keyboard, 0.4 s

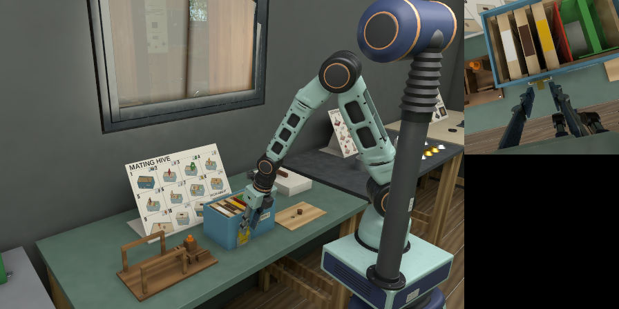R 67 669 1106, -19 95 24, 76 -1 65, 39. Base. Camera 760, 0 34 94, 100 -1 0

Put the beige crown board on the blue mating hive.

> d48 r20 w27 z7
